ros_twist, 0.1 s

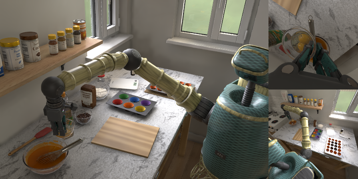R 845 -461 213, -6 -9 -99, 72 69 -11, 10. Base. Camera 1221 391 913, -61 -63 -48, -73 68 4

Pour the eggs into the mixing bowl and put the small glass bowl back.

twist: {linear: {x: 0.217, y: -0.017, z: -0.044}, angular: {x: 0.10, y: -0.06, z: -0.61}}
gripper: {position: 0.000}
cmd_vel: {linear: {x: 0.000, y: 0.000}, angular: {z: 0.00}}
